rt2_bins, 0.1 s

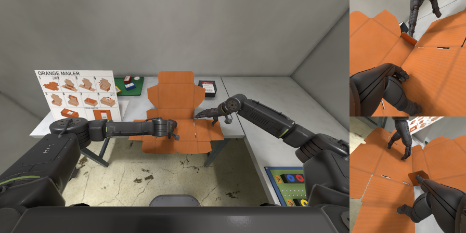R 513 -207 898, -7 -14 -99, 49 86 -16, 81, tips 20 23 103, 24 126 73, 4 129 85, -15 121 82, -33 103 71. L 478 12 864, 1 0 -100, -93 38 -1, 64, tips 12 1 104, 17 -75 105, 3 -75 105, -11 -76 102, -23 -77 91. Base. Head 0 52. Camera 125 -2 1449, 62 0 -78, 0 -100 0

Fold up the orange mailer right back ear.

0 132 138 126 127 128 140 0 128 128 128 128 128 129 128 128 128 128 128 128 128 128 128 128 128 128 128 128 128 21 128 129 128 128 128 128 128 130 128 128 128 128 128 128 128 128 128 128 128 128
